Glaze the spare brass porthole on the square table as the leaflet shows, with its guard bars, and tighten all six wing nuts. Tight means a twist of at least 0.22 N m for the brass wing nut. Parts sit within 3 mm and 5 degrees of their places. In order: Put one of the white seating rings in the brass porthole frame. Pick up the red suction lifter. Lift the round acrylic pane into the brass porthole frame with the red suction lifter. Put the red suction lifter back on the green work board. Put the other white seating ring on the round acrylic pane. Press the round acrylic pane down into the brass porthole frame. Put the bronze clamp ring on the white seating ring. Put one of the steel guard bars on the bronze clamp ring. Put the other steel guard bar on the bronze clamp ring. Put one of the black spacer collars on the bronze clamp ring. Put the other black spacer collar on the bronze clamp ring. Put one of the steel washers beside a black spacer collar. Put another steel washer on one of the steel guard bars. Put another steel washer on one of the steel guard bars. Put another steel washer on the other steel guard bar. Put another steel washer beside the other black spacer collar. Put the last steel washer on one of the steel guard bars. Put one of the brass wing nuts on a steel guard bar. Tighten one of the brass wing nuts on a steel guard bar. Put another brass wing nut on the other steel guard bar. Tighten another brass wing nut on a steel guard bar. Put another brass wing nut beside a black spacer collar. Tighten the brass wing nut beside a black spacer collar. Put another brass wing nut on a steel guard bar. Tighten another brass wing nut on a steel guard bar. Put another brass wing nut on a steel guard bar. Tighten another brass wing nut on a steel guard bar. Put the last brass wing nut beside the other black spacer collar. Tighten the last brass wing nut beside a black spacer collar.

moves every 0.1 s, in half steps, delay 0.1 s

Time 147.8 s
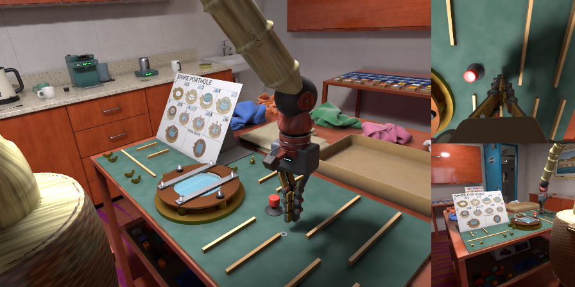C524 R539612389501600499570499429000e471464372

hold
R499502497500504500500
R498508495500510500500
R499516493500512500500
R501522494500512500500
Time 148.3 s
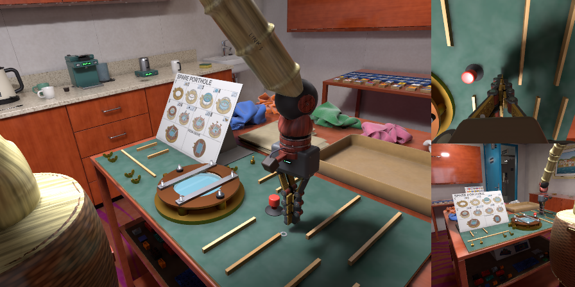C524 R539615388501600499566499425000e472466372

R500520496500510500500
R496514498
R493506496
R491500495
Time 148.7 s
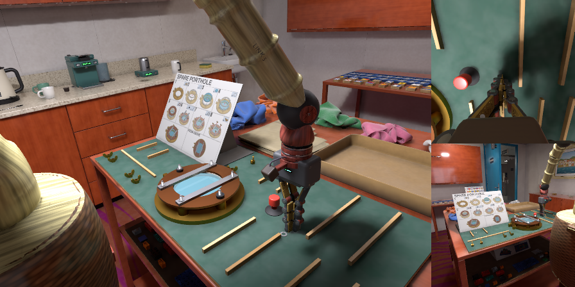C524 R539618388501600499563499422000e474468372

R487500491
R485500490
R487500491
R489500495
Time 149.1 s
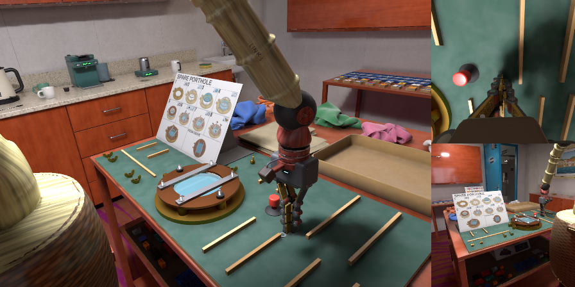C524 R538618386501600499563499422000e473467371

hold
hold
R493498496
R491494495
R491492495
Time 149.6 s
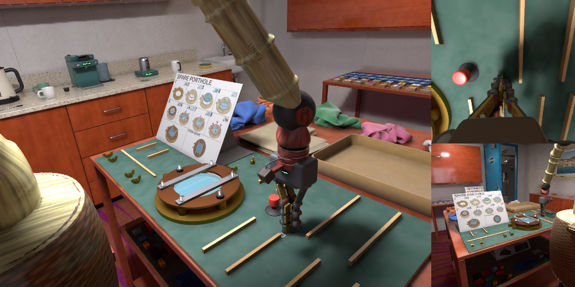C524 R538618386501600499563499422000e473467371

R491490495
R489488495
R488490494
R488492494501500498500
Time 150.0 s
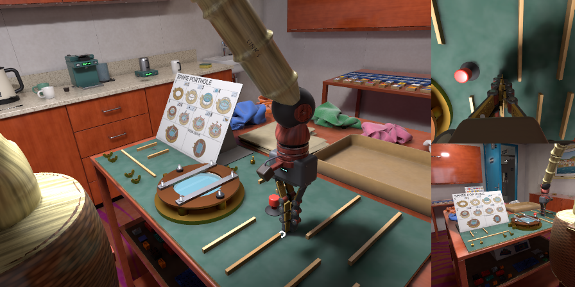C524 R537616386501600499563499422000e471465370

R487496491503500495500
R485498490506500492500
R491492495512500486500
R490494497513500484500
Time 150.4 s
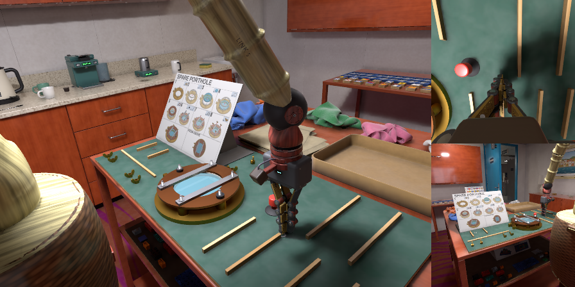C524 R535616384508600504562499422000e468462368

R491494495512500486500
R494494495506500492500
R497496496
R501496503496500503500
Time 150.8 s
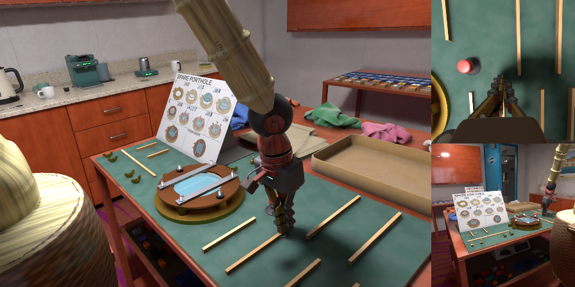C524 R534615384515598510562498422000e465461365

R506494505494500508500
R509488509491500513500
R506482505488500514500
R501476503491500509500
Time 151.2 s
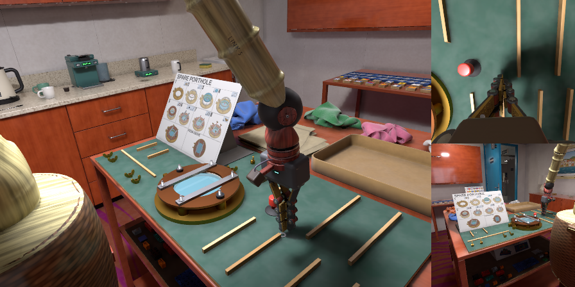C524 R536614385506600503562499422000e468462368

R492476498495500504526
R483478494498500504500
R479482489497500505500
R480492490496500507500
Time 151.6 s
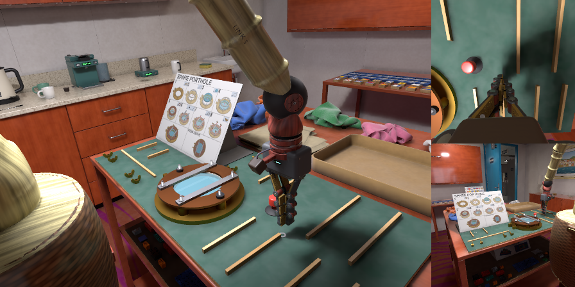C524 R533610384503600501562499422000e466459368

R483502494499500506500
R490504497
R494498499499500502500
hold
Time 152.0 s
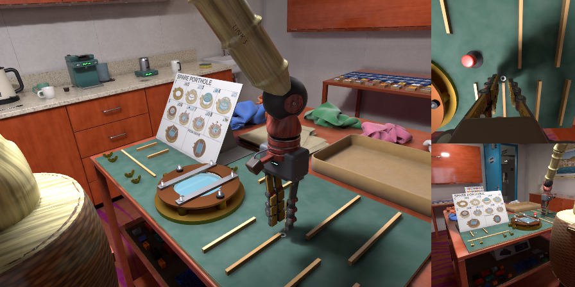C524 R531611383500600500562500422026e467459368

R497496501
Re519490507
hold
R500496500
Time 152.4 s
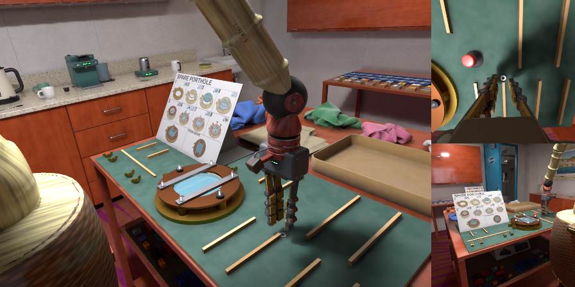C524 R531610383499600500563500422026e468459368

R502492501
R506490505499500497474
R513494509
R519500512
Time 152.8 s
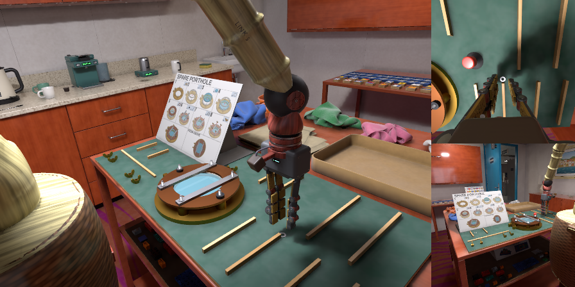C524 R533609384500600499562499422026e468458369

R522504514498500499500
R520506513
R515508510499500497500
R508508506
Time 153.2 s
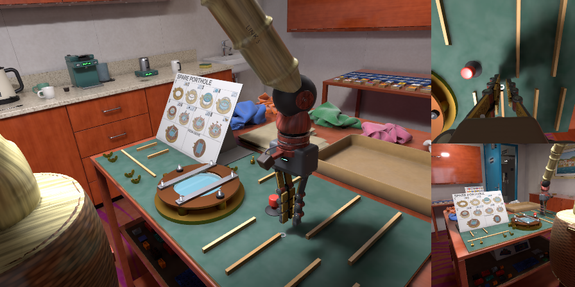C524 R538612386501600498562498422005e471462371

R501502503
hold
hold
R497504501
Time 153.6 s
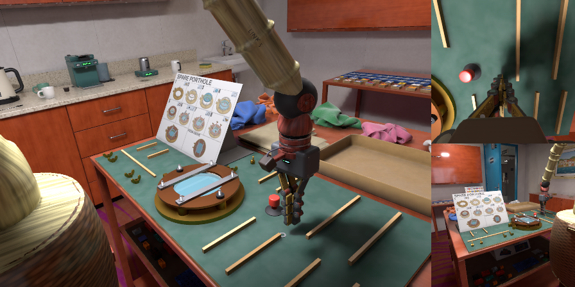C524 R539612387501600498563498422000e472463371

R497512501
R496522503
R496524503
R497518501
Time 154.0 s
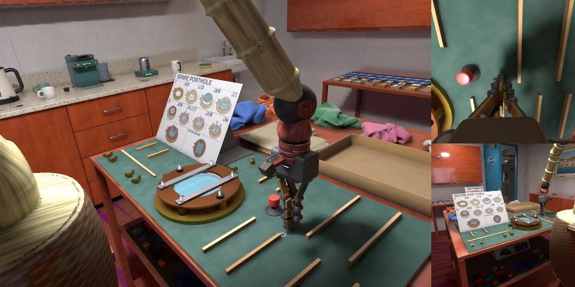C524 R538617387501600498563498422000e474466372

R496508498
R493502496
R488500492
R488500492
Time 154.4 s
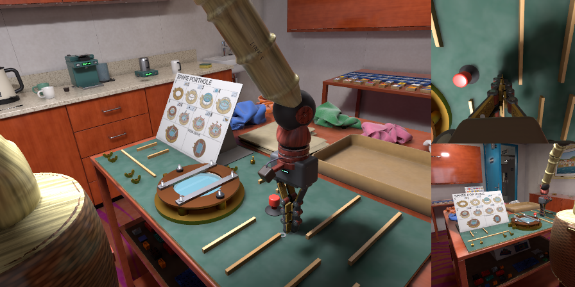C524 R538618387501600499562498422000e474466372

R489500495
hold
hold
R491498495
R491494495
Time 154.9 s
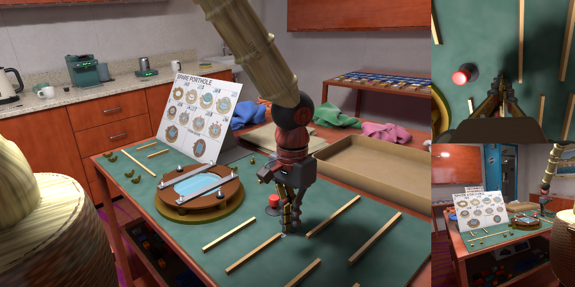C524 R538618386502600499562498422000e474466371

R491492495
R489490495
R489490495
R488490494
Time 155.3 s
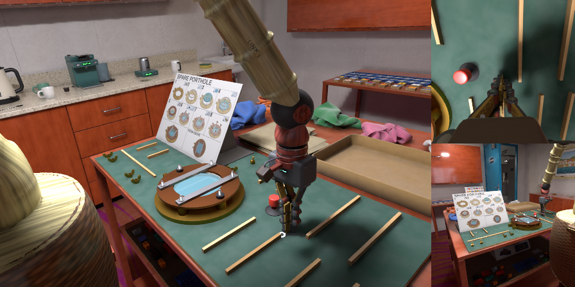C524 R537617386502600499562498422000e473464371

R486494493501500498500
R486496493505500496500
R485498490508500493500
R485500490511498488500
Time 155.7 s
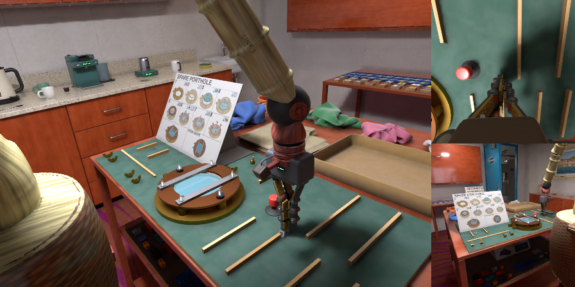C524 R536615385505600501562498422000e470462369

R484502492512498486500
R486504493511500488500
R489506495506500492500
R493502496
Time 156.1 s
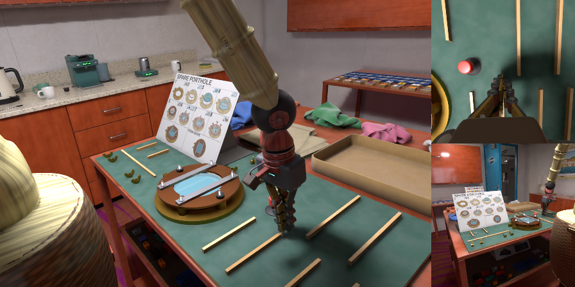C524 R534615384515598509562498422000e466460366

R497500501498500504500
R502496505494500508500
R505488507489500512500
R506480505488500514500
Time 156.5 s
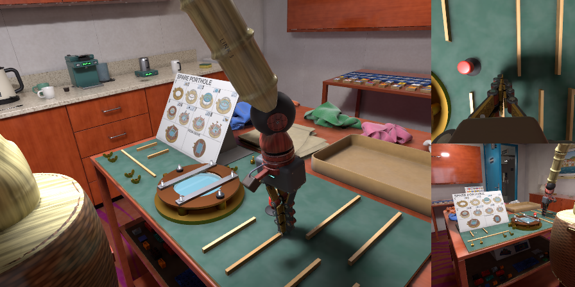C524 R535615385511599507563498422000e468460368

R502478501491500509500
R495476497495500504526
R483478494498500504500
R478482491497500505500
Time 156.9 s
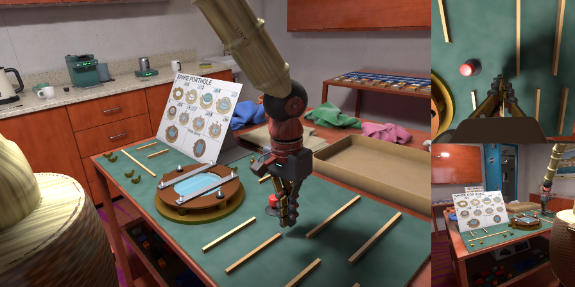C524 R535611385505600502563498422000e468458368

R480492492497500505500
R483502494499500506500
R488504496
R496500500499500502500
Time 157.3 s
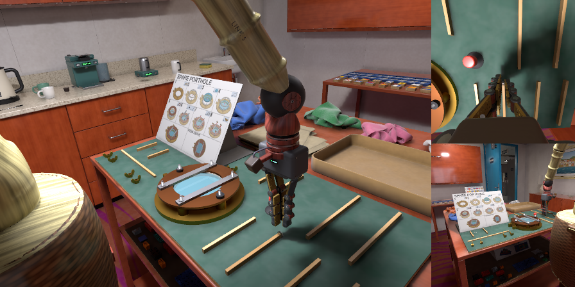C524 R531610383501600500563500422016e468458368

hold
hold
hold
hold
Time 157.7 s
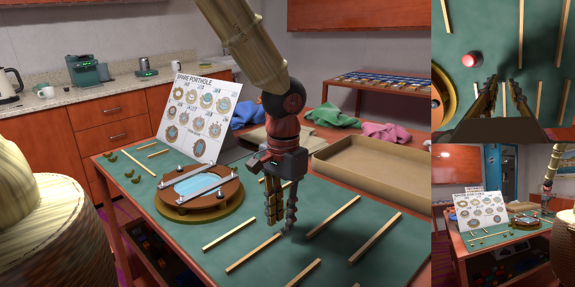C524 R531610383500600500563500422026e468458368

R496500498
R496506498
R498512499
R498516499
R498518499500502500500
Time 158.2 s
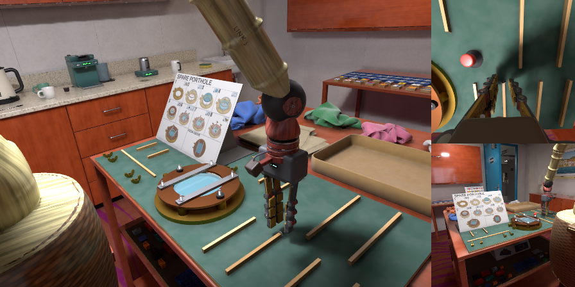C524 R531613383500600500563500422026e469460369

R497516501
R497510501
R497504501
hold
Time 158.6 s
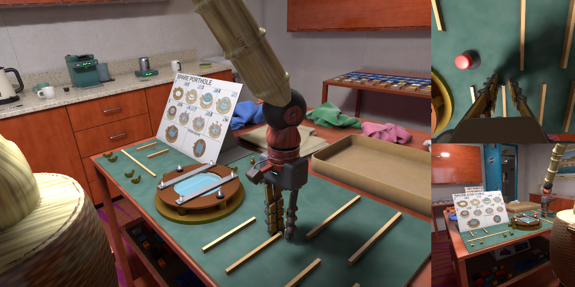C524 R531616383500600500562500422026e471462369

hold
R496498498500500500485
hold
hold
R497496501
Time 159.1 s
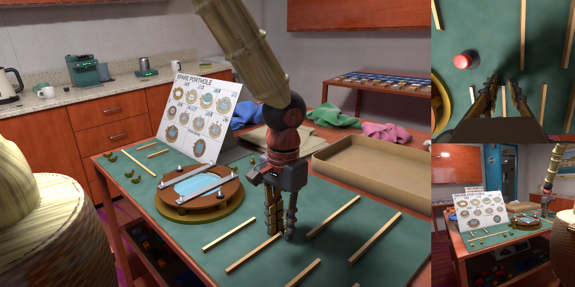C524 R531617382500600500562500422026e471462369

Re510496507
hold
hold
hold
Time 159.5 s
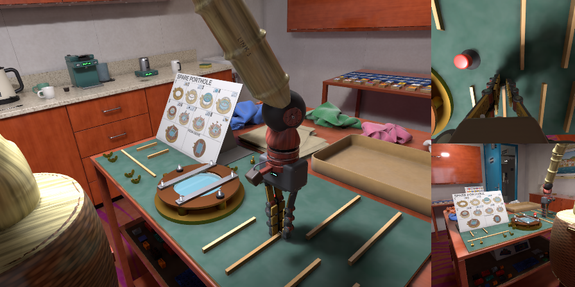C524 R531617383500600500562500422014e471462369

R499496502501500498496
hold
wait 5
R496494498
R496490498
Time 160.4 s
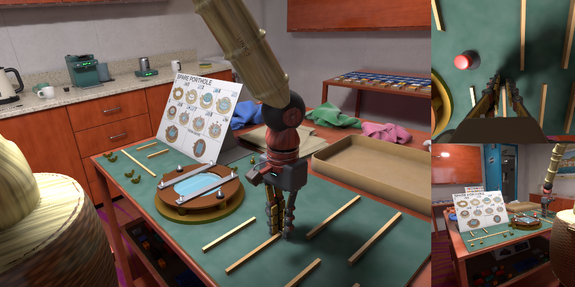C524 R531616383500600500562500422014e471461369

R496486500
R496486500
R495490497
R492494494
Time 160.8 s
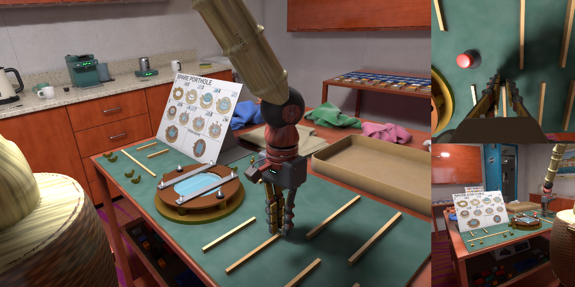C524 R531615383501600501562500422014e470460368

R488498492
R488502492
R488504492
R490504493
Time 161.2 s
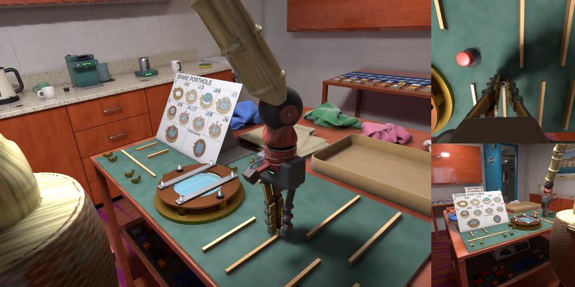C524 R530615382501600501562500422015e470460368

hold
hold
hold
hold
R495488502
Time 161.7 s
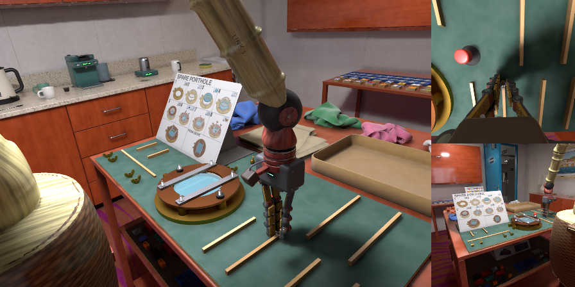C524 R529616381500600500562500422014e470460368

R490474506
R481454515
R468442527
R452434541
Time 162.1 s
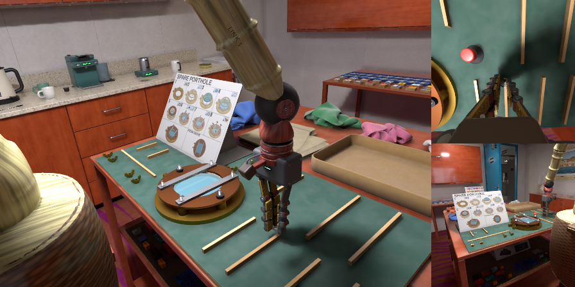C524 R527609383501600500562500422014e464454369

R437438553499500502500
R424450565
R419466571
R419484571
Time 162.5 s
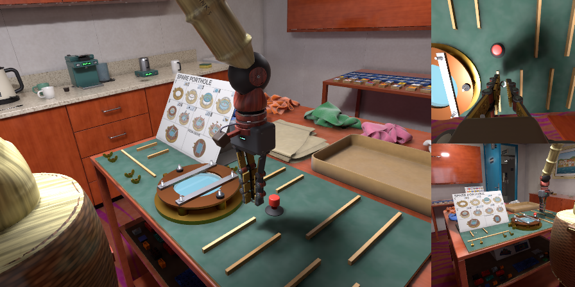C524 R515599393501600499562499422014e453447372

R426498565
R442508551
R460512534
R478512516
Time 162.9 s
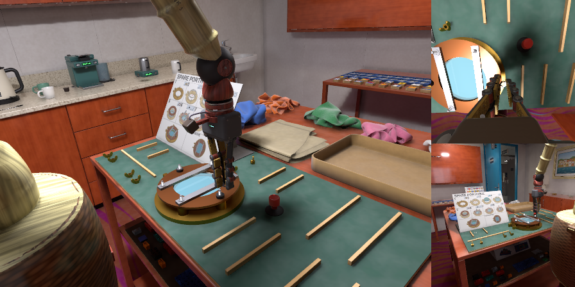C524 R499598408501600499562499422014e445444379

R491510504
R496506500
hold
R499498497
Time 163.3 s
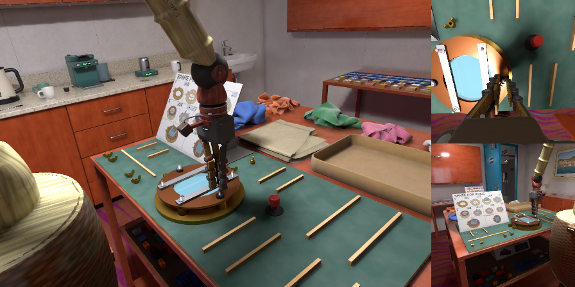C524 R497600410500600500562500422014e445445380

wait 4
R501498498
hold
hold
hold
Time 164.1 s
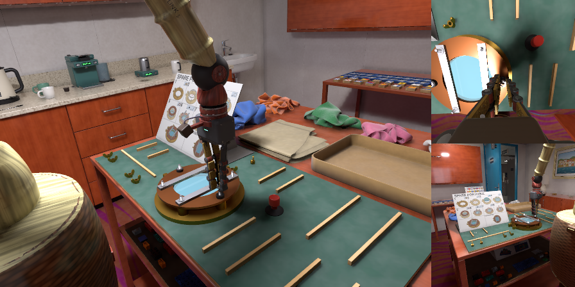C524 R497601410500600500562500422014e445445380

R499498497
R499500497
R499504497500498500500
R499506497
R499508497
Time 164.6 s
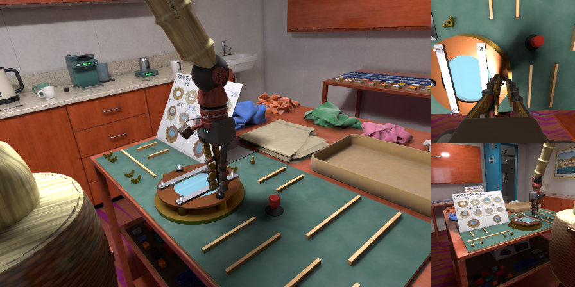C524 R497602410500600500563500422014e446446380

R498510499
R498510499
R499510497
R499504497
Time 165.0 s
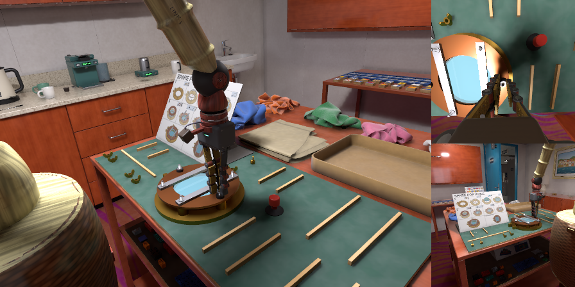C524 R497604410500600500563500422014e447447381

hold
hold
hold
R499498497500500500510
hold
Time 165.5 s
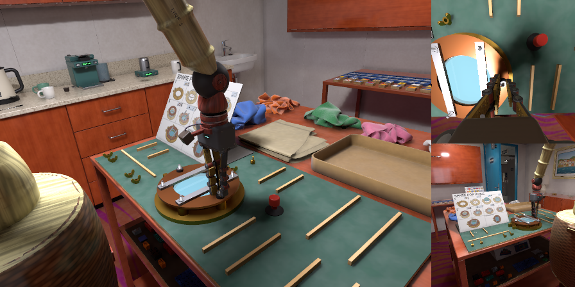C524 R497605410500600500563500422014e448447381

R499496497
hold
hold
hold
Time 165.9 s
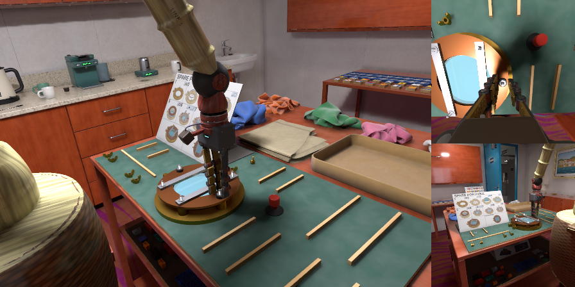C524 R497605409500600500563500422024e448447381

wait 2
R498488499
R497478501
R492468512
R485464526500500500476
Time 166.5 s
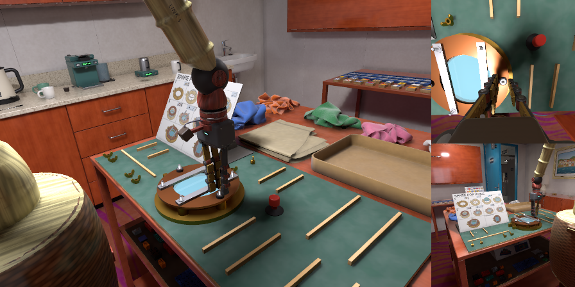C524 R496601410500600500563500422024e445445380

R474462547
R464468567500500500500
R453476588
R444486600
